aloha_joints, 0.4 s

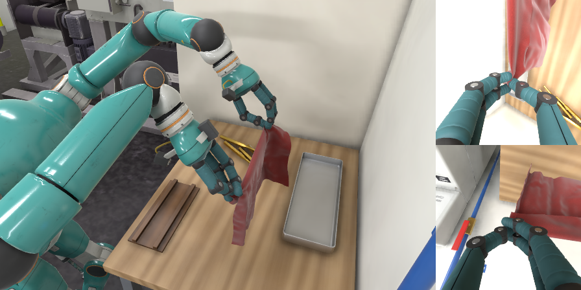R joints 137 69 -70 97 -102 100 147, 601 -213 1172, 61 -19 -77, 10 98 -16, 0, tips 0 4 141, 12 -3 145, -12 -5 143. L joints 152 48 -97 72 -79 66 -140, 672 22 1171, 61 -19 -76, -73 24 -64, 0, tips 0 8 145, 12 -2 145, -12 -2 146. Torso joints 383. Base. Camera 606 -624 1583, -6 80 -60, 100 8 1
[2.646, 0.837, -1.690, 1.252, -1.372, 1.158, -2.451, 0.00, 0.000, 0.008, 0.145, 0.012, -0.002, 0.145, -0.012, -0.002, 0.146, 2.389, 1.199, -1.221, 1.687, -1.776, 1.752, 2.559, 0.00, 0.000, 0.004, 0.141, 0.012, -0.003, 0.145, -0.012, -0.005, 0.143, 0.383, 0.000, 0.000, 0.000]

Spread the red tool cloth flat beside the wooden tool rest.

[2.645, 0.837, -1.693, 1.251, -1.372, 1.162, -2.447, 0.00, 0.000, -0.016, 0.131, 0.012, 0.014, 0.137, -0.012, 0.016, 0.136, 2.388, 1.202, -1.222, 1.688, -1.777, 1.755, 2.557, 0.00, 0.000, 0.017, 0.132, 0.012, -0.018, 0.136, -0.012, -0.016, 0.136, 0.383, 0.000, 0.000, 0.000]
